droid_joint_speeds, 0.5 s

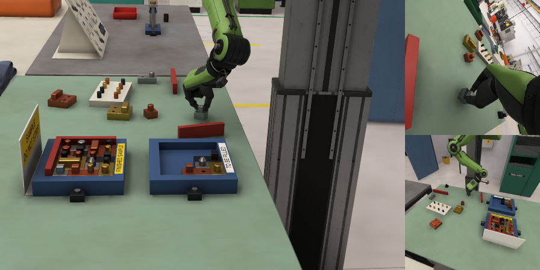R joints -53 25 115 -100 122, -34 -339 37, -37 18 -91, -42 -91 -1, 1, tips 15 36 124, 16 61 125, 7 44 67, -10 41 59. Torso joints 932. Base. Camera 1385 -397 558, -92 4 -39, 3 100 4

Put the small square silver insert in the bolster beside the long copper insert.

[-0.22, 0.24, 0.49, -0.15, -0.13, 1.00, 0.000, 0.000, 0.000, 0.000, 0.000, 0.000, 0.000, 0.002, -0.006, 0.000, 0.002, -0.004, 0.000, 0.000, 0.000, 0.000]
